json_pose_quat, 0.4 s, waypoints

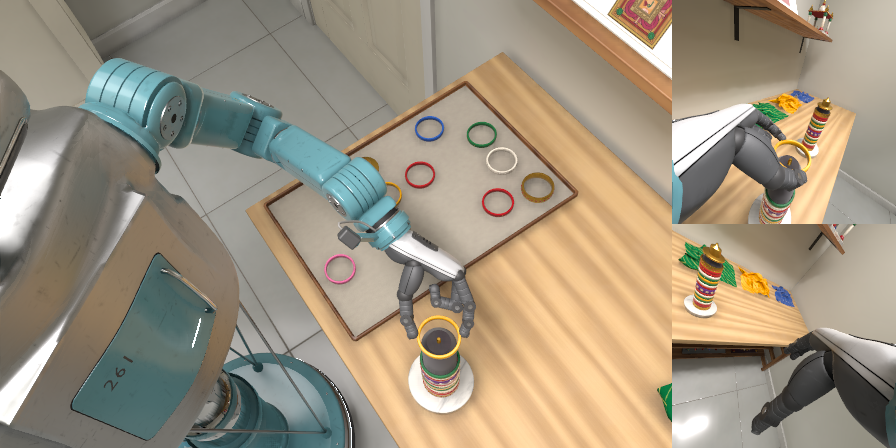R 526 -316 306, 0 0 -100, 99 15 0, 96, tips 15 -12 123, 21 106 124, 4 106 125. L 432 181 261, 28 -74 -60, -94 -35 0, 35, tips 16 -13 124, 14 -81 125, 6 -45 65. Base. Camera 536 -84 1119, -31 38 -87, 91 38 -15
{"right": {"position": [0.526, -0.316, 0.306], "rotation": [0.001, 0.650, 0.760, -0.001], "gripper": 0.096, "thumb": [0.015, -0.012, 0.123], "index": [0.021, 0.106, 0.124], "middle": [0.004, 0.106, 0.125]}, "left": {"position": [0.432, 0.181, 0.261], "rotation": [0.252, 0.737, -0.509, 0.366], "gripper": 0.035, "thumb": [0.016, -0.013, 0.124], "index": [0.014, -0.081, 0.125], "middle": [0.006, -0.045, 0.065]}, "base": [0.000, 0.000, 0.000]}

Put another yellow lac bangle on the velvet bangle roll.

{"left": {"position": [0.432, 0.181, 0.219], "gripper": 0.020, "thumb": [0.016, -0.018, 0.124], "index": [0.015, -0.075, 0.125]}}
